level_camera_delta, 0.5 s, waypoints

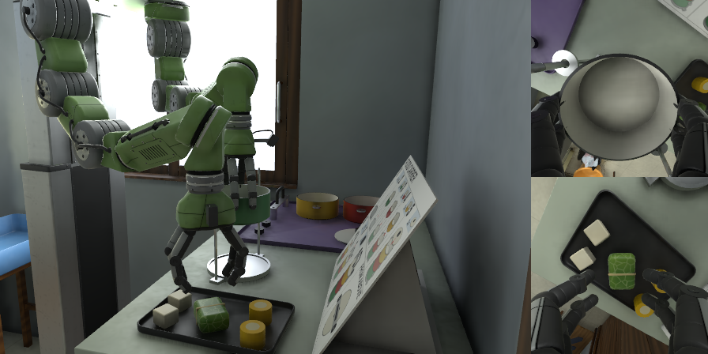R -95 294 644, 0 100 0, 93 0 36, 60, tips 18 -38 147, 18 38 146, -18 38 146, -18 -38 146. L -59 212 881, 0 100 -1, 23 -1 -97, 126, tips 19 73 145, 18 -74 145, -18 -73 145, -18 72 146. Base. Camera 384, 0 19 98, 100 -1 0

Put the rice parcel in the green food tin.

R504548500500501500499t500500500i500500500m500500500r500500500 L500602500500500500490t499465505i501551505m501548505r501450504 B500500500
